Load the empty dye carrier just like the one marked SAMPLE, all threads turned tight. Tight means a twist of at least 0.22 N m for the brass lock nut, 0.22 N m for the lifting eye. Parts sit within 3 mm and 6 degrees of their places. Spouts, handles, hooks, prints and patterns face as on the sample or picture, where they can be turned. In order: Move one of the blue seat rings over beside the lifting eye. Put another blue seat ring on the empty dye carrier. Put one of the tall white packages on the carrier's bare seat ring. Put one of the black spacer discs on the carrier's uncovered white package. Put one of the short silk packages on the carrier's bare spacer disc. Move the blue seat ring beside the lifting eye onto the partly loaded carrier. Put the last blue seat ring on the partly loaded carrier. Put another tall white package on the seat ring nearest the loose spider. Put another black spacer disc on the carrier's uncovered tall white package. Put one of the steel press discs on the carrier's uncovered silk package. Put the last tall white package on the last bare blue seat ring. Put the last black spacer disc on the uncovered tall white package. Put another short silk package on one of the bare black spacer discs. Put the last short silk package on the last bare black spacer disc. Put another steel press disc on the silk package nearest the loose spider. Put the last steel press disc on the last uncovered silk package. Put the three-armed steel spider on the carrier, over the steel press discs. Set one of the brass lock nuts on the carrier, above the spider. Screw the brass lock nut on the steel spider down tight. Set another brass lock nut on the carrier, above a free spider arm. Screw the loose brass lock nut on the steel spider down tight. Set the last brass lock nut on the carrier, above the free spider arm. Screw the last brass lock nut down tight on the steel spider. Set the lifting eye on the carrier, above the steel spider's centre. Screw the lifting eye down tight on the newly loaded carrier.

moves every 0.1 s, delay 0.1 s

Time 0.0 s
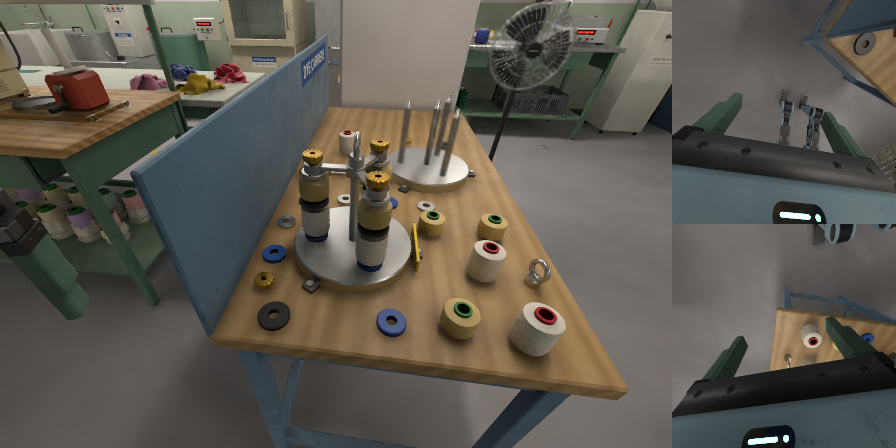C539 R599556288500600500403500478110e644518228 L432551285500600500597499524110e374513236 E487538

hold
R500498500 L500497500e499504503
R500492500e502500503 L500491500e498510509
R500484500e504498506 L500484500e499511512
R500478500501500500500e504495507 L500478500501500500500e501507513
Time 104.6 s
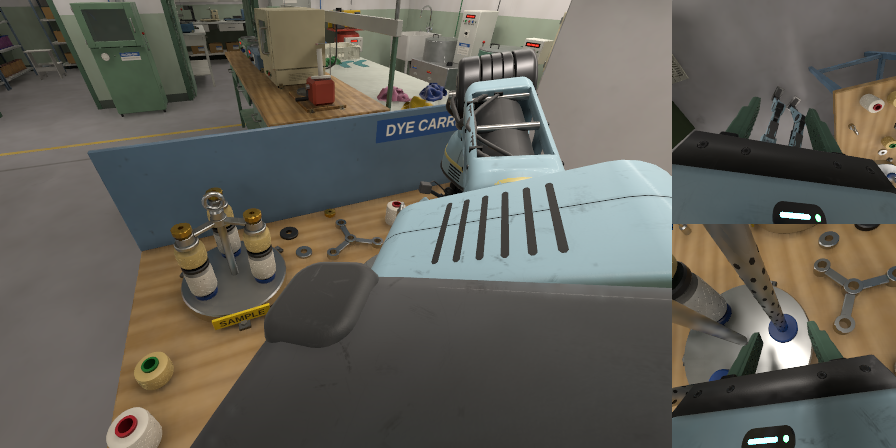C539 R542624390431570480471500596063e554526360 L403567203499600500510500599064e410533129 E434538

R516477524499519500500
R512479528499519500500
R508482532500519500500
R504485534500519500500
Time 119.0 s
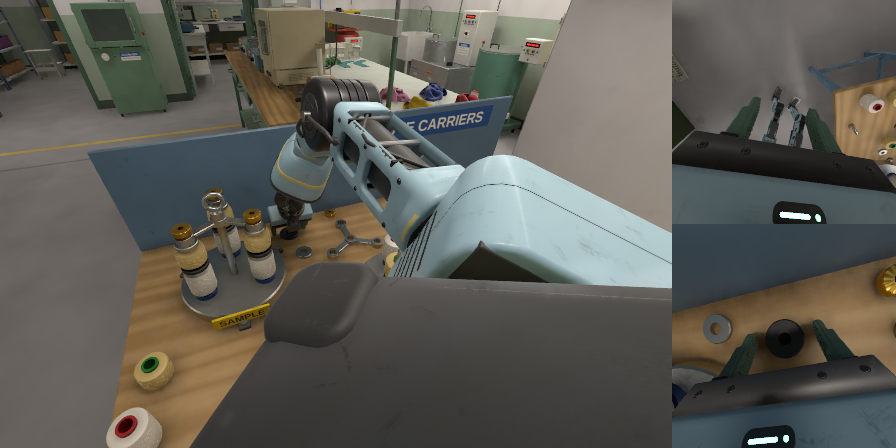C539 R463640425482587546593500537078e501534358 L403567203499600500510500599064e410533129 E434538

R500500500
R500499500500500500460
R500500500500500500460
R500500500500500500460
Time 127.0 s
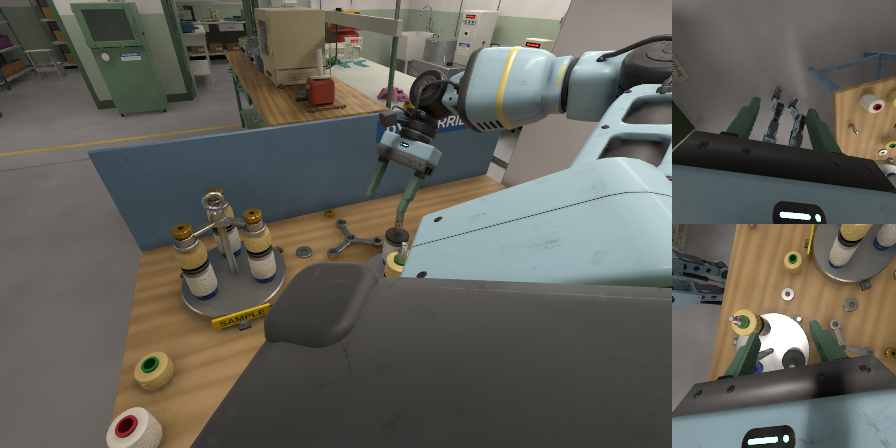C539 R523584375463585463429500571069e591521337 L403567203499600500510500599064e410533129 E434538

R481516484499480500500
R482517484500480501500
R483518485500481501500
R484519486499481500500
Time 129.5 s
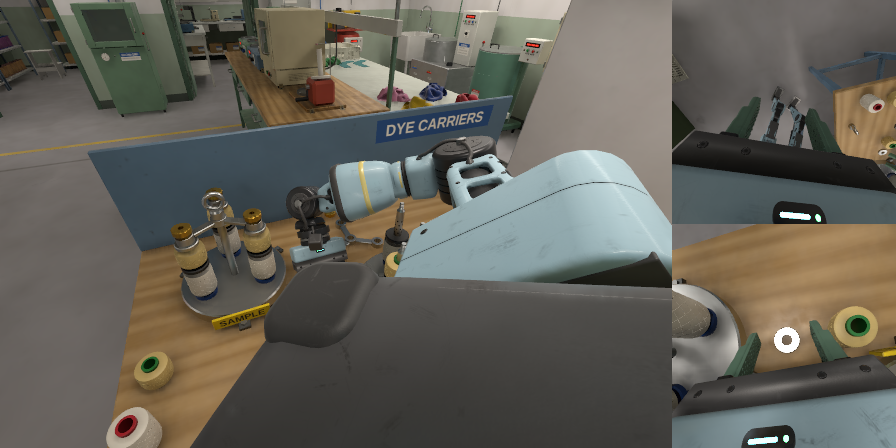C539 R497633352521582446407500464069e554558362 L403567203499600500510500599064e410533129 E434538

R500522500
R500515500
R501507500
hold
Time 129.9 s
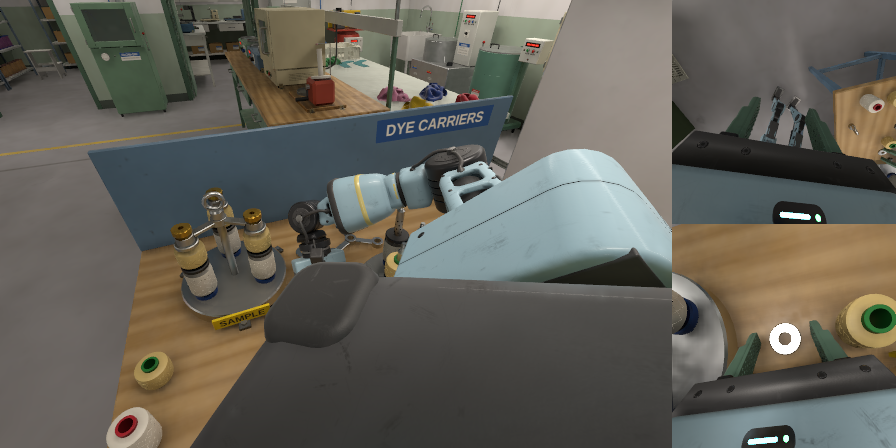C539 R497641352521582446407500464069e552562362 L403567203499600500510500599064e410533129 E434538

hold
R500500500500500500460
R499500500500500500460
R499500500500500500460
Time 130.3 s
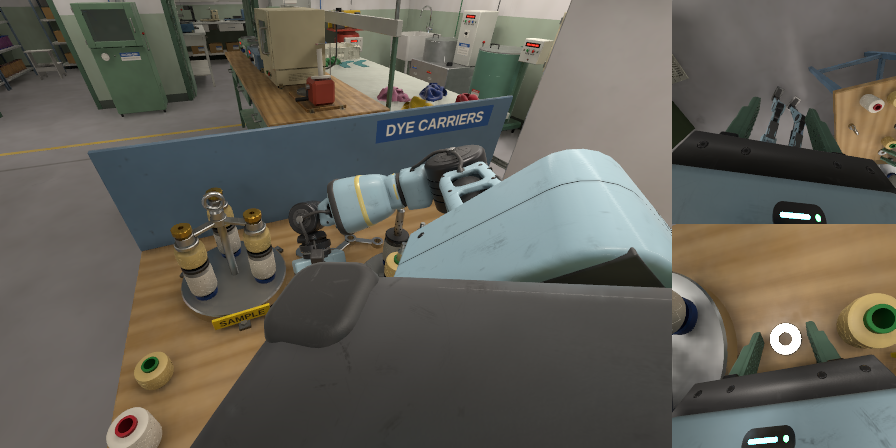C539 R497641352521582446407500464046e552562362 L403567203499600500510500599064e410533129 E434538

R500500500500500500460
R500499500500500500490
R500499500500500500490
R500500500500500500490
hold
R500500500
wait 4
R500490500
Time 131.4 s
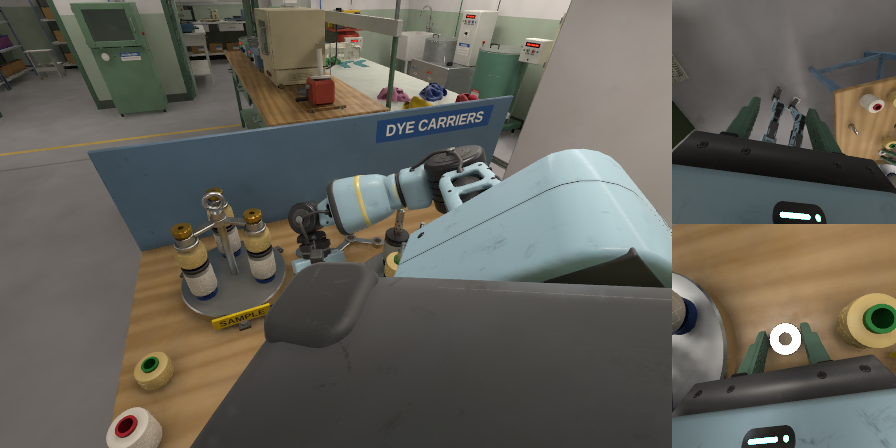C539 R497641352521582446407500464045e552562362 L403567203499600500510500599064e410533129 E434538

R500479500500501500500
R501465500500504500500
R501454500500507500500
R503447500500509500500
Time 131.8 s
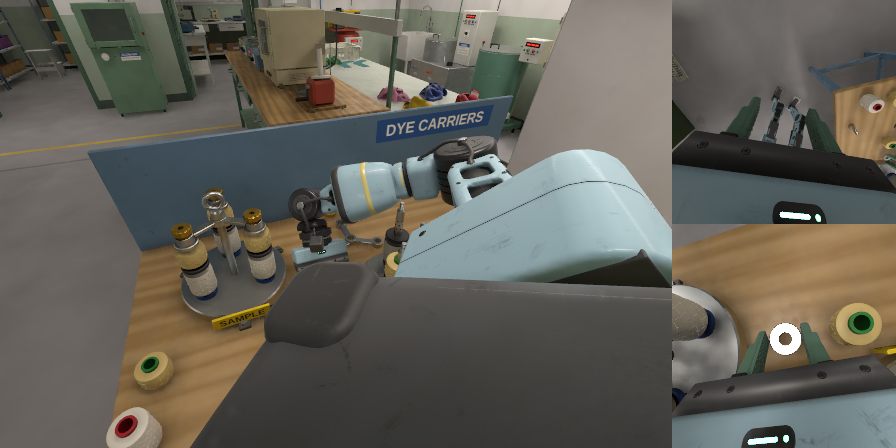C539 R497630352518582446405500468045e555558362 L403567203499600500510500599064e410533128 E434538

R505446500500511500500
R510447499499512500500
R514448499499513500500e527472489
R521451499499513499500
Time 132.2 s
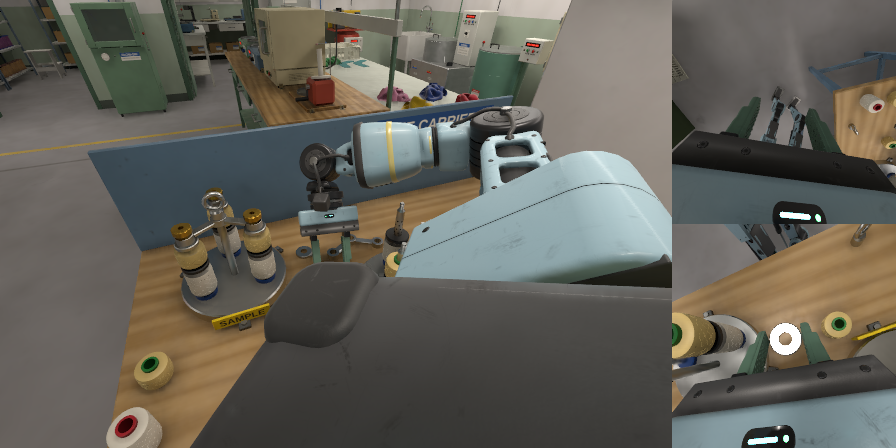C539 R500607352509582444401500484045e564546360 L403567203499600500510500599064e410533129 E434538

R527454499500512500500
R534460500500512500500
R538465500499512500500
R542472499499512499500e536474465
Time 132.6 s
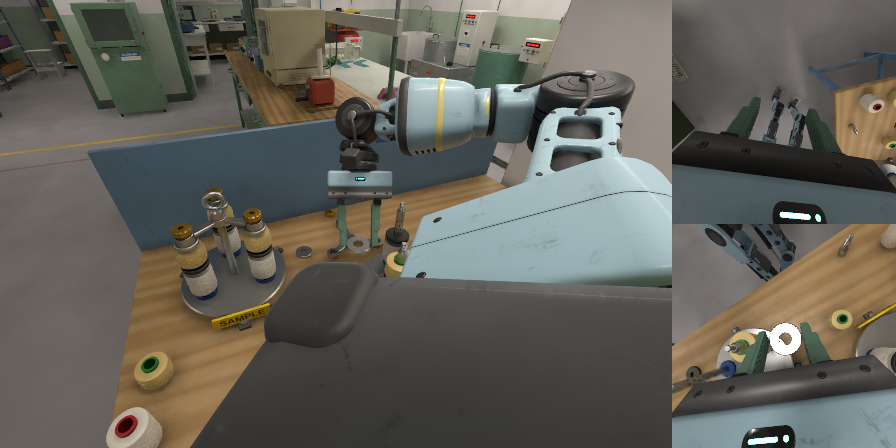C539 R512588351498582443400500503045e579532351 L403567203499600500510500599064e410533129 E434538

R544479499500510499500
R537490500500507500500
R527500500
R514510500
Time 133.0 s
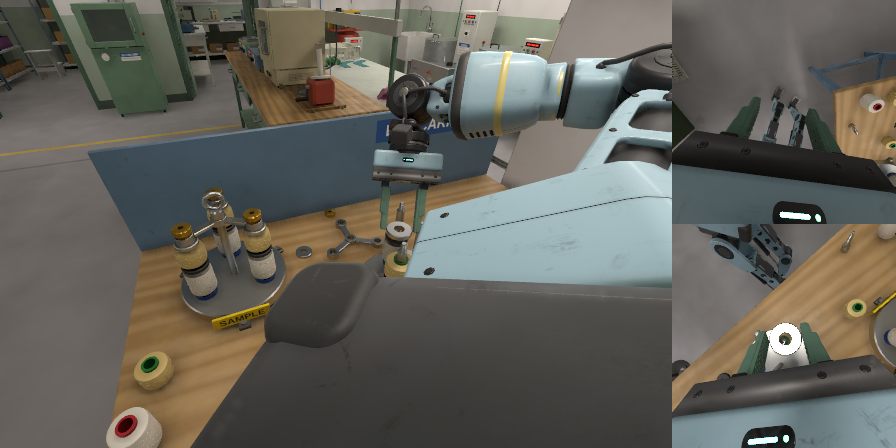C539 R529581351490582444401500516045e593522336 L403567203499600500510500599064e410533129 E434538

R504514500
R500510500
hold
hold
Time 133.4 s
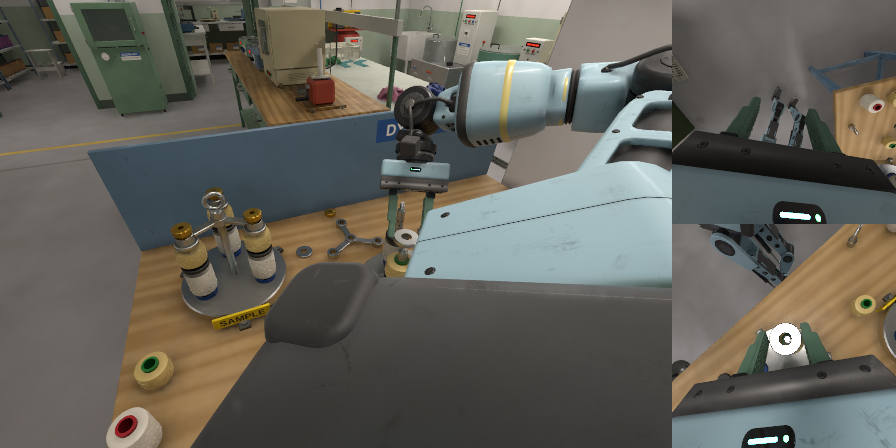C539 R532585351491582443401500516045e594522334 L403567203499600500510500599064e410533128 E434538

R500500500
hold
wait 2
R500505500
R499511500
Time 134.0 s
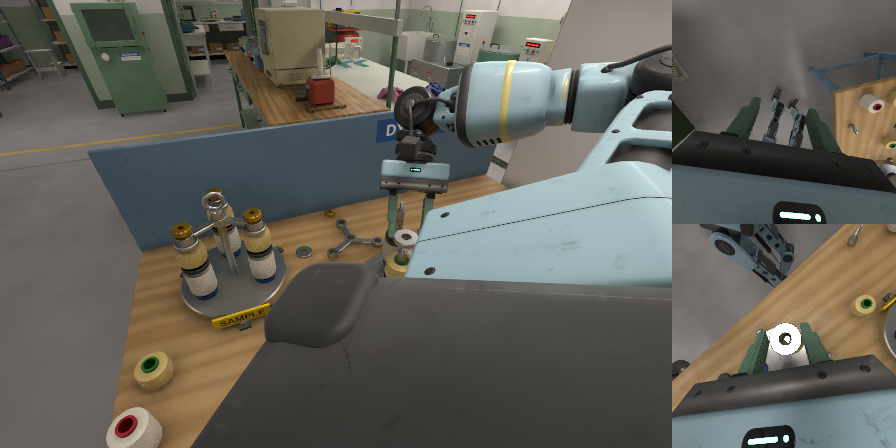C539 R532585351491582444401500516045e594522335 L403567203499600500510500599064e410533129 E434538

R499513500
R500512500
R500511500
R500511500
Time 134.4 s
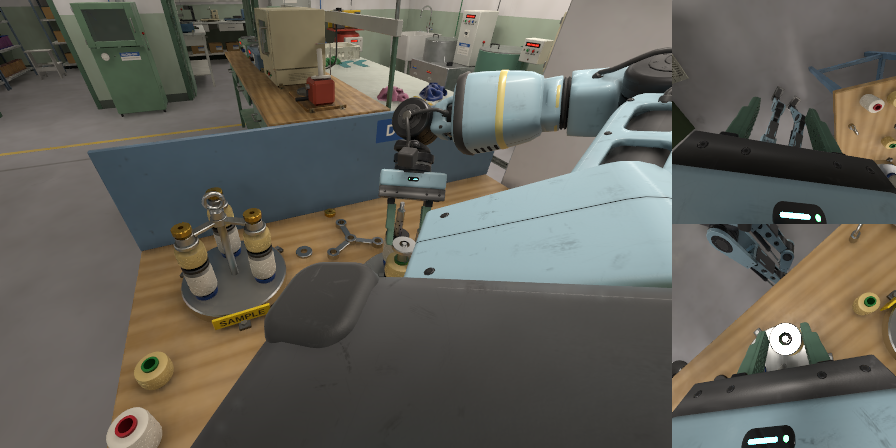C539 R531590351491582443401500516045e594523336 L403567203499600500510500599064e410533128 E434538

R500511500
R500511500
R500510500
R500508500
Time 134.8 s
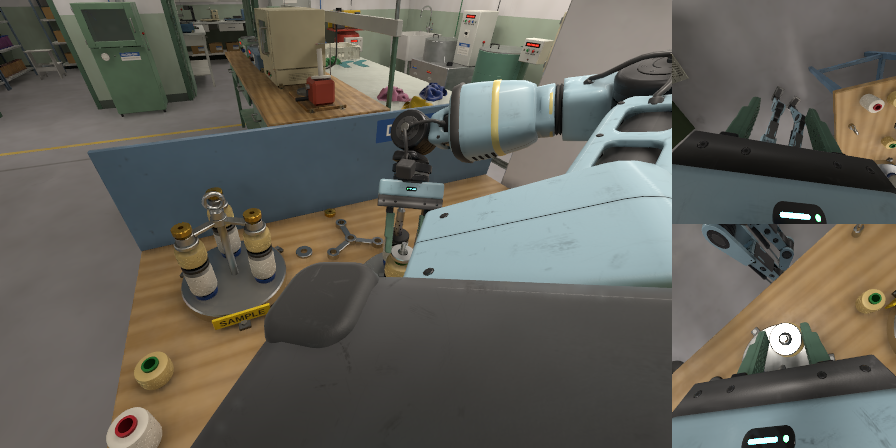C539 R531595351491582443401500516045e593524337 L403567203499600500510500599064e410533129 E434538

R500504500
hold
hold
R500500501
hold
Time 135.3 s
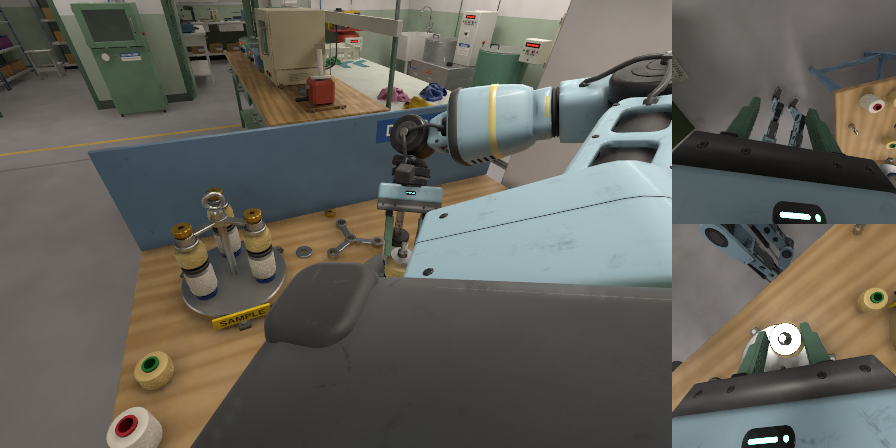C539 R531597351491582443401500516045e592524338 L403567203499600500510500599064e410533129 E434538

hold
hold
R500500500500500500514
hold
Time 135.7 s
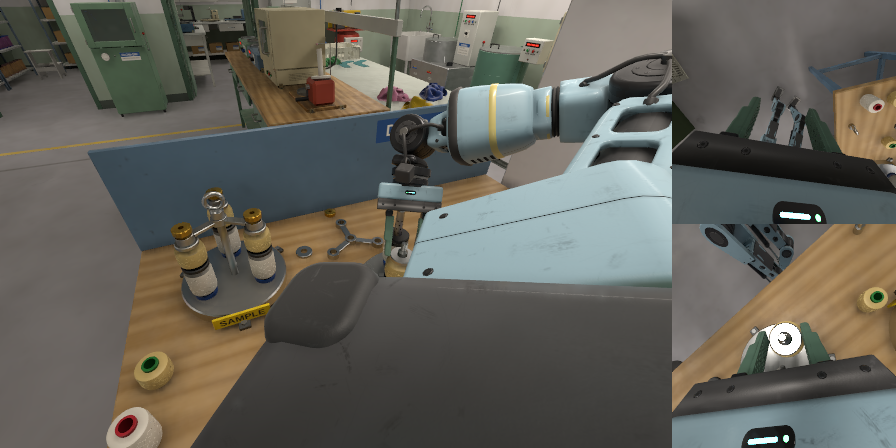C539 R531597351491582443401500516045e592524338 L403567203499600500510500599064e410533129 E434538

hold
hold
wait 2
R500492499
R499482499
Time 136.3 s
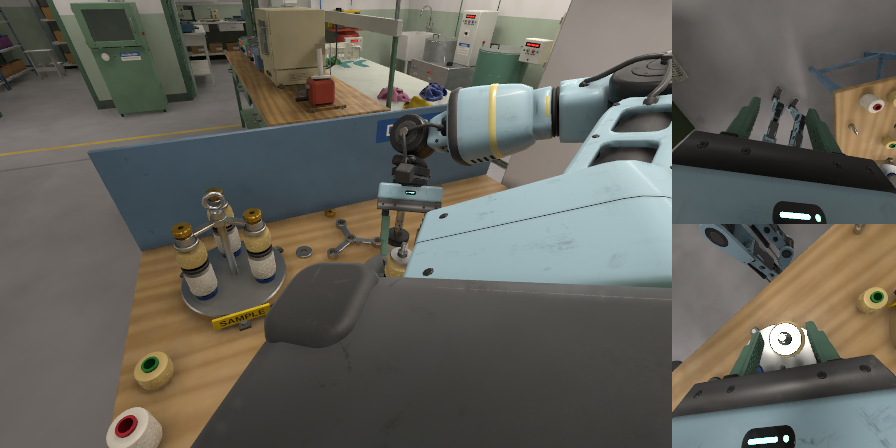C539 R531597351491582443401500516059e592524337 L403567203499600500510500599064e410533129 E434538

R494469496500498500500
R486461491500496500514
R474466484501492500500
R463477478501489500500
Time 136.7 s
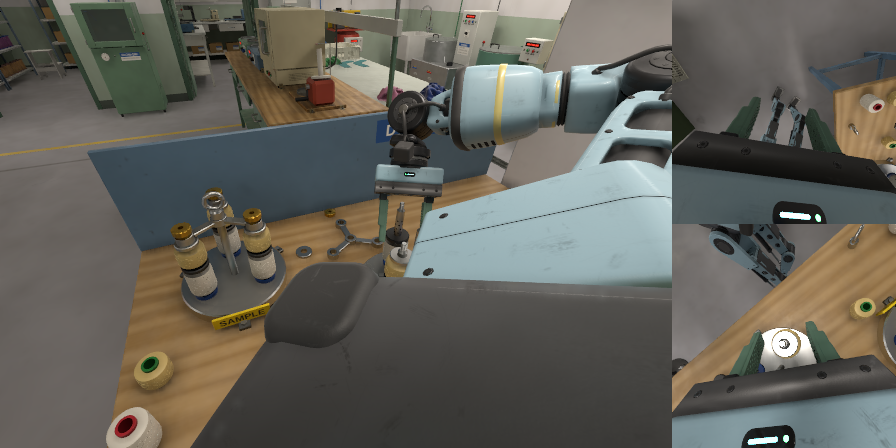C539 R528585349493582444401500513060e593522336 L403567203499600500510500599064e410533129 E434538

R456489475500487500500
R454497474500487500500
R454503473501487500500
R454506473501487500500
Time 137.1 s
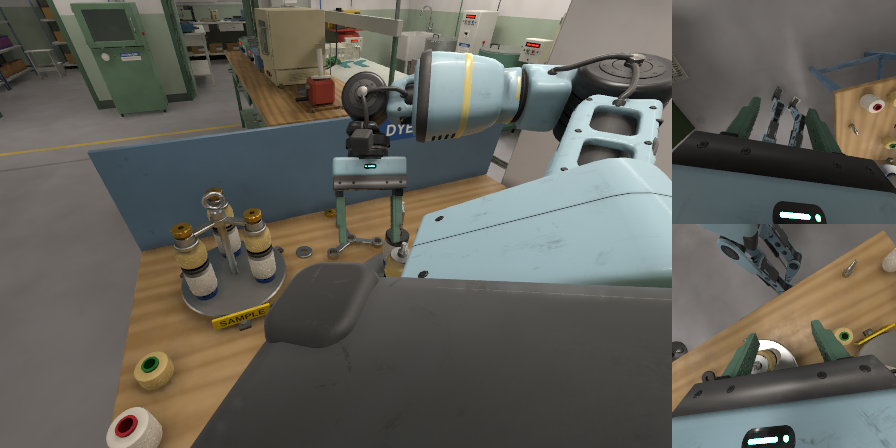C539 R511578339503583444400500495073e583528348 L403567203499600500510500599064e410533129 E434538

R454509474501487501500
R454511474501487501500
R455512474501487501500
R454513474501487501500e429546510
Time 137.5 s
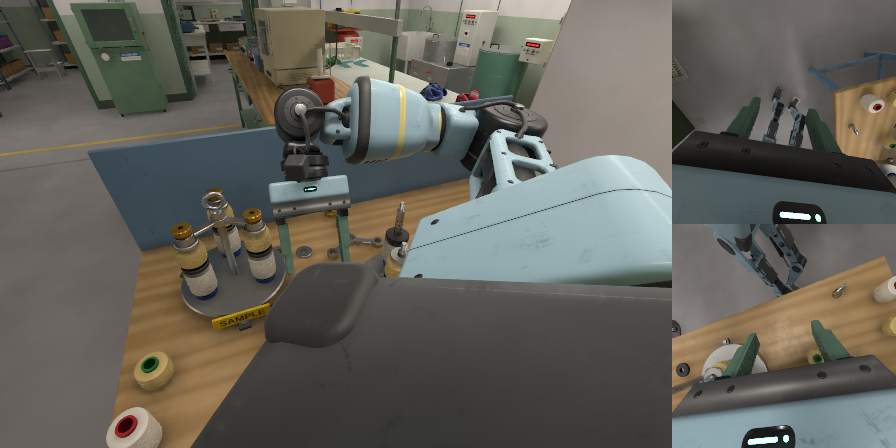C539 R491582328514584448403500475073e559548362 L403567203499600500510500599064e410533129 E434538

R454515475501487501500e430536502
R455516474501487501500e432525496
R456517474501487501500e437512493
R456517475501486501500e442500491
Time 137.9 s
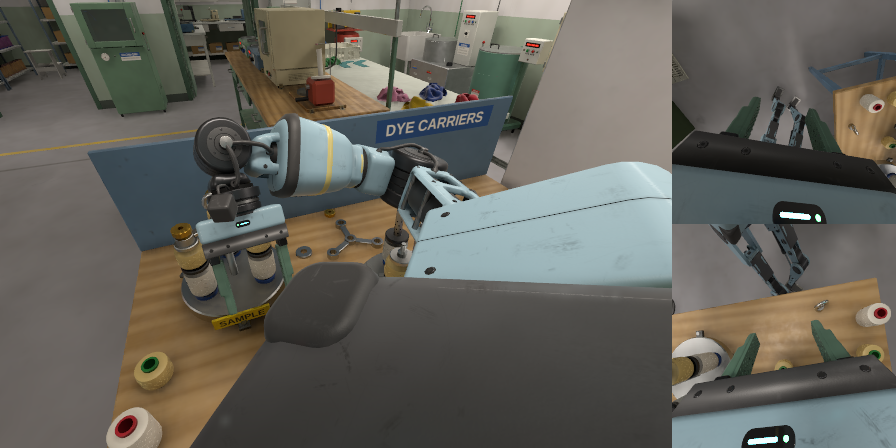C539 R471588317523585452410500457073e529564363 L403567203499600500510500599064e410533129 E434538

R456518476501486501500e444496488
R456519476501487501500e446495484
R456521475500487501500e448494480
R456521476500487502500e450494476
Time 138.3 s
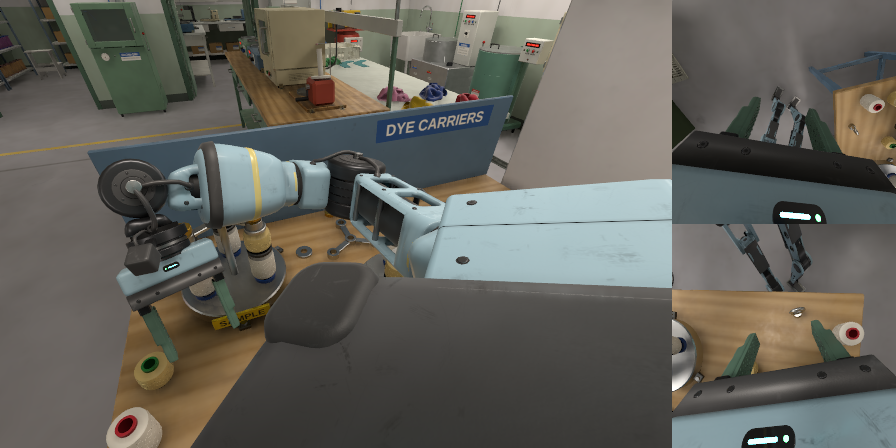C539 R452596306532585459421501439073e504564358 L403567203499600500510500599064e410533129 E434538

R457524477501488501500e452501471
R458526478501489501500e455507467
R461528479500491502500e462509467
R467530481500494501500
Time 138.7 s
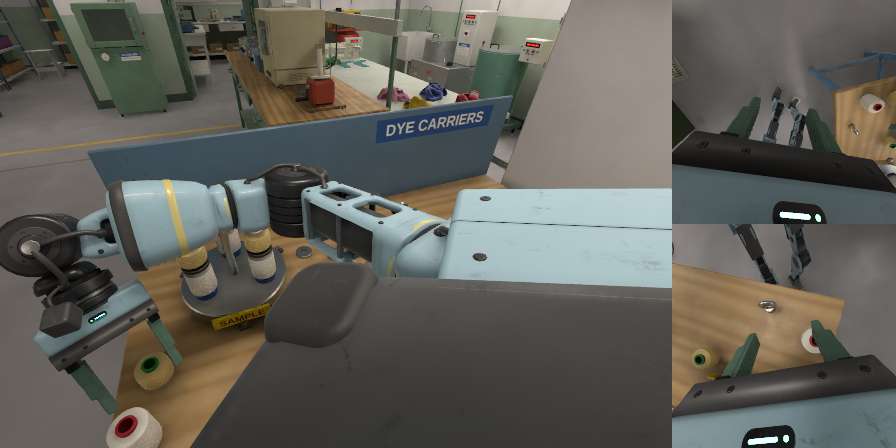C539 R434606296538586466433501426073e483563346 L403567203499600500510500599064e410533129 E434538

R480527488
R492522495
R498513500
hold
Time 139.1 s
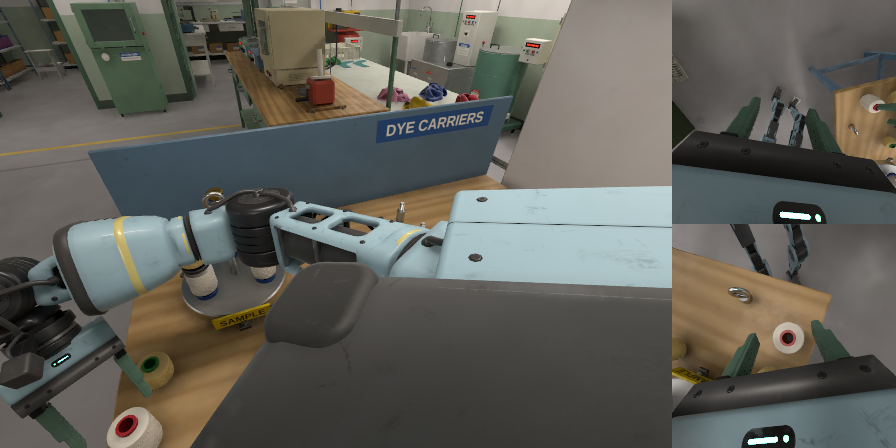C539 R424617291540586469437501422073e474567336 L403567203499600500510500599064e410533129 E434538

R500500500500500501500
hold
hold
hold
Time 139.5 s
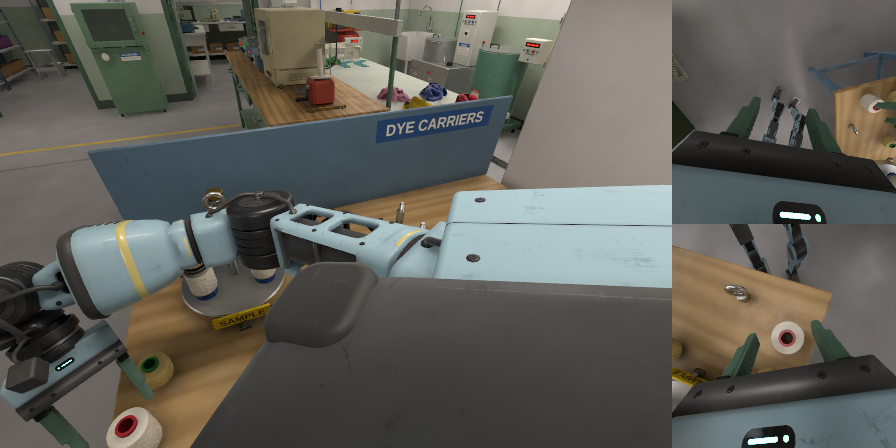C539 R424618291539587469437500422073e474568336 L403567203499600500510500599064e410533129 E434538

R499510500500500500497
R499519500500500500496
R499526500500500500497
R499527500
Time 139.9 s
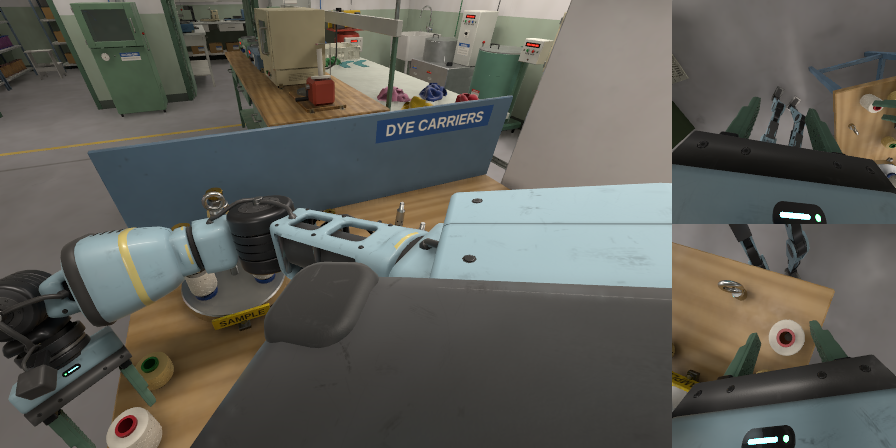C539 R424624291539587469437500422067e474570335 L403567203499600500510500599064e410533129 E434538

R500523500500500500497
R500515500
R500507500500500500497
hold
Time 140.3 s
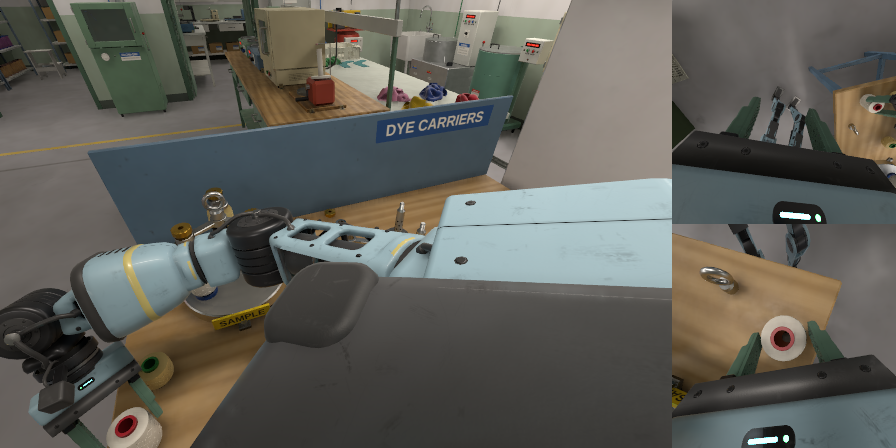C539 R424632291539587469438500422061e474574333 L403567203499600500510500599064e410533129 E434538

R500500500500500500497
hold
R500500500500500500497
hold
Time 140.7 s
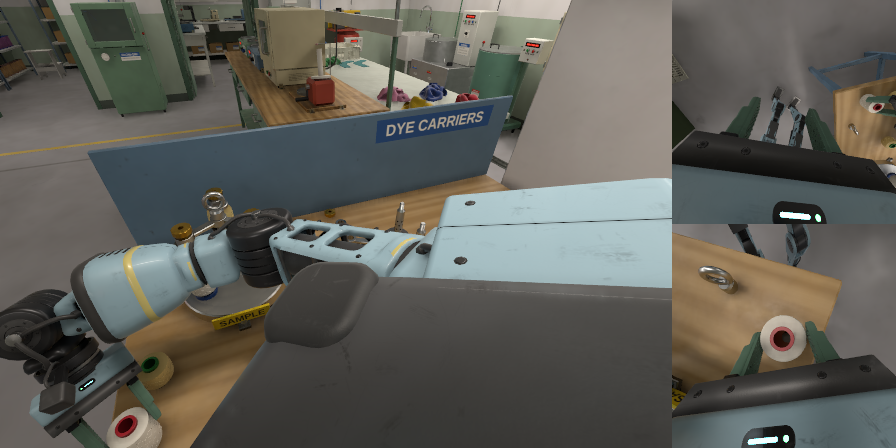C539 R424632291539587469438500422055e474574333 L403567203499600500510500599064e410533129 E434538

R500500500500500500497
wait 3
R500500500500500500497
hold
hold
R503491501
R507481504
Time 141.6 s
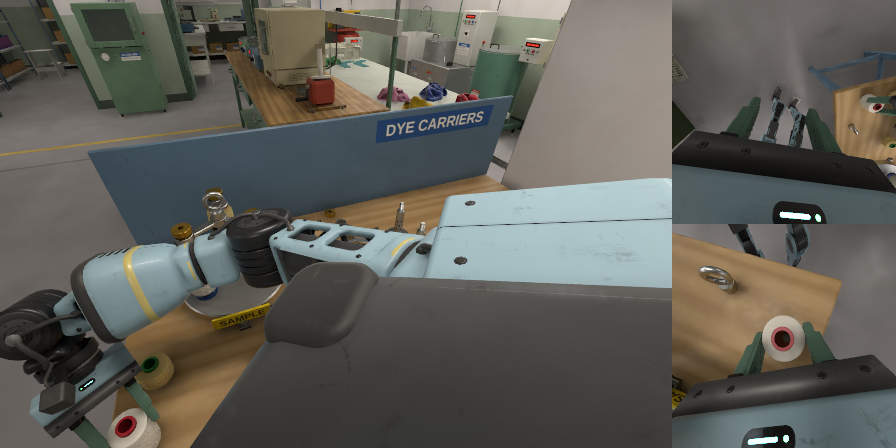C539 R424632291539587469438500422052e474574333 L403567203499600500510500599064e410533129 E434538

R518473510500502500497
R530470515500504500496
R538469520500507500508
R542470521499510500500
